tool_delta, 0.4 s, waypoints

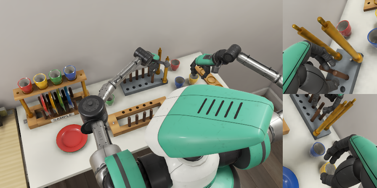R 290 959 846, 0 100 1, -80 0 60, 26, tips 15 26 124, 24 67 125, 6 67 125, -10 40 66, -22 39 59. L 75 995 896, 1 100 -1, -37 0 -93, 25, tips 15 -27 124, 23 -67 125, 6 -67 125, -10 -40 66, -21 -39 60. Base. Camera 1946, 1 80 60, 100 -2 0

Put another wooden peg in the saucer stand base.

R500500500500500500499t500500500i500500500m500500500r500500499l500500500 L498499527500500500489t500493500i500505500m501506500r500500500l500500500 B500500500
